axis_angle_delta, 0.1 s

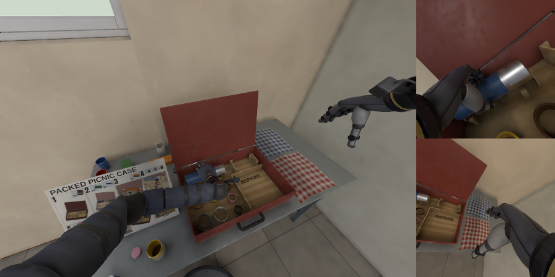R 450 -413 469, 0 0 -100, 100 0 0, 96, tips 15 -12 123, 21 106 124, 4 106 125, -13 107 122, -28 104 102. L 580 -15 73, 39 15 -91, -86 -27 -42, 51, tips 15 -13 125, 21 -79 125, 4 -79 125, -13 -79 122, -28 -76 109. Base. Head -3 42. Camera 135 -4 734, 74 -4 -67, -5 -100 0

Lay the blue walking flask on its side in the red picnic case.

right position: -0.1 0.0 0.0; thumb: 0.0 0.0 0.0
left position: 0.0 0.1 -0.4; rotation: 0.78 -0.16 0.61 0.1; gripper: 3.6; thumb: 0.2 -4.5 -1.5; index: 0.1 2.5 -0.5; middle: 0.0 1.3 -0.4; ring: 0.0 0.6 -0.1; little: 0.0 0.2 0.0
base: 0.0 0.0 0.0
